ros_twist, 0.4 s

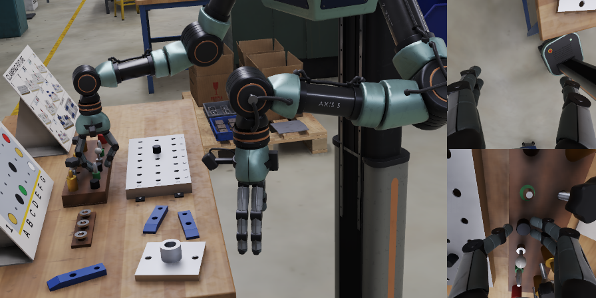R 504 -375 27, 0 0 -100, 99 -15 0, 29, tips 0 -23 145, 12 22 147, -12 22 147. L 371 371 162, 0 0 -100, -55 -84 0, 126, tips 0 75 145, 12 -74 147, -12 -74 147. Base. Camera 762 1272 692, -33 -87 -37, -92 38 -6

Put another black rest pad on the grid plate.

right_twist: {linear: {x: 0.001, y: 0.001, z: 0.000}, angular: {x: 0.00, y: 0.00, z: 0.00}}
right_gripper: {position: 0.023}
right_thumb: {thumb_x: 0.000, thumb_y: 0.010, thumb_z: 0.000}
right_index: {index_x: 0.000, index_y: -0.009, index_z: -0.001}
right_middle: {middle_x: 0.000, middle_y: -0.010, middle_z: -0.001}
left_twist: {linear: {x: 0.000, y: 0.000, z: 0.000}, angular: {x: 0.00, y: 0.00, z: 0.00}}
left_gripper: {position: 0.126}
left_thumb: {thumb_x: 0.000, thumb_y: 0.000, thumb_z: 0.000}
left_index: {index_x: 0.000, index_y: 0.000, index_z: 0.000}
left_middle: {middle_x: 0.000, middle_y: 0.000, middle_z: 0.000}
cmd_vel: {linear: {x: 0.000, y: 0.000}, angular: {z: 0.000}}
